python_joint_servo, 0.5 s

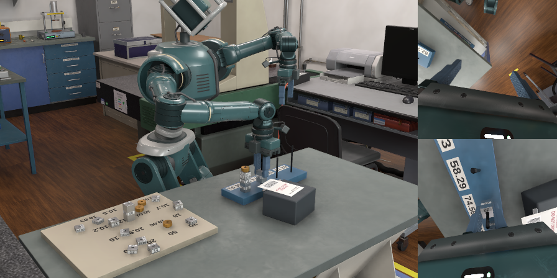R joints 83 59 -91 110 -95 84 -15, 427 -266 69, 0 0 -100, 91 -41 0, 24. L joints 109 48 -95 118 -74 92 -110, 381 169 209, 0 0 -100, 0 100 0, 110. Torso joints 405. Base. Camera 879 -1665 678, -39 86 -32, 91 41 -1
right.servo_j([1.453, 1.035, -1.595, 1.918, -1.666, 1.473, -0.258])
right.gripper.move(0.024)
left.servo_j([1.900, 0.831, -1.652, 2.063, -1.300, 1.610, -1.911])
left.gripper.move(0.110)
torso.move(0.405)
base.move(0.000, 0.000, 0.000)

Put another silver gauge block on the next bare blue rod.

right.servo_j([1.429, 1.029, -1.603, 1.907, -1.682, 1.451, -0.261])
right.gripper.move(0.018)
